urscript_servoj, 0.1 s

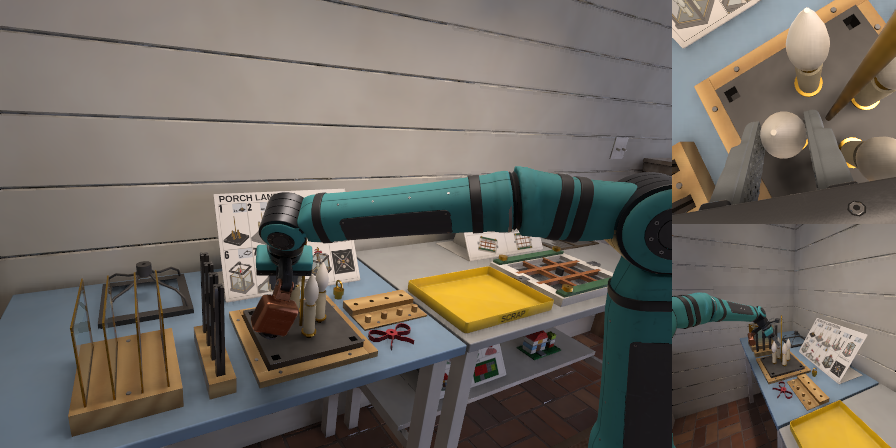R joints -32 6 98 -34 65 -102, 716 270 148, 45 -31 -83, -57 -82 0, 31. Base. Camera 77 728 555, 69 -65 -31, -67 -74 7
servoj([-0.5508, 0.0995, 1.7168, -0.5899, 1.1375, -1.7868])
rq_move(183)
set_base([0.000, 0.000, 0.0000])

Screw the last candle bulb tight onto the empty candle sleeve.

servoj([-0.5634, 0.1438, 1.6651, -0.6044, 1.2681, -1.5811])
rq_move(195)
set_base([0.000, 0.000, -0.0003])
